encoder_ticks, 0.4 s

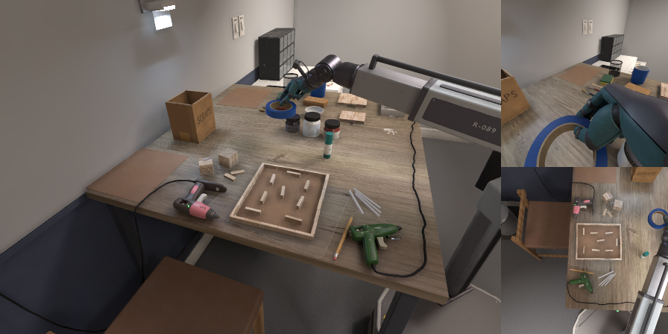R joints 63 98 158 -13 -48 70, 408 -725 152, 57 -27 -77, -43 -90 0, 11, tips 15 31 122, 24 56 122, 7 58 123, -8 28 64, -17 31 56. Torso joints 604. Camera 890 181 549, -29 -77 -56, -92 38 -5
2769,3168,158,1900,1502,2844,11,15,31,122,24,56,122,7,58,123,-8,28,64,-17,31,56,604

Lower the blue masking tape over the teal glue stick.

2685,3181,90,1612,1319,3237,0,17,49,115,23,50,119,6,47,119,-8,29,63,-17,31,57,604
